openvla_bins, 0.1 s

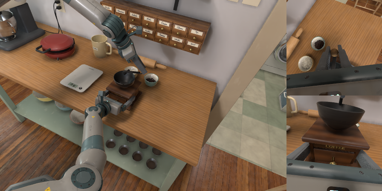R -115 -9 944, 39 -38 84, 90 37 -25, 124. L 1 -131 834, 46 52 71, 20 73 -66, 26. Camera 1606, 8 -68 -72

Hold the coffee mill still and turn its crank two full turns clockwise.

128 128 128 128 128 128 227 126 131 125 128 128 128 45
